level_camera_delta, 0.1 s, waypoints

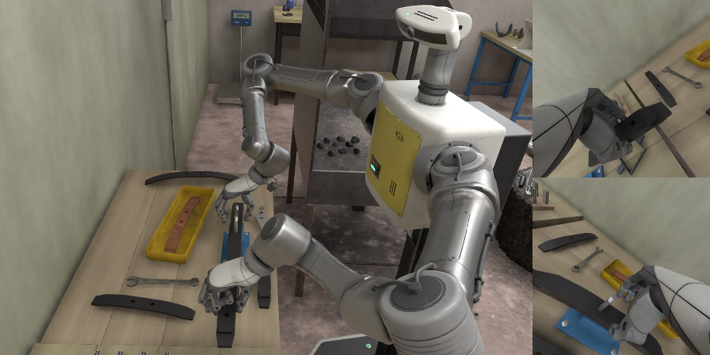R -55 807 1089, 0 100 0, -100 0 -1, 50, tips 13 18 134, 25 84 135, 6 84 135, -11 85 131. L -50 726 660, 0 100 0, 100 0 2, 31, tips 14 -25 134, 26 -72 135, 7 -72 135, -11 -46 60. Base. Camera 939, 3 52 86, 100 -5 0

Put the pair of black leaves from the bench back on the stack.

R509454490500500500501t499499500i500499500m501500500r500500500 L500498500501499499486t495457482i496521493m499522490r500500502 B500500501
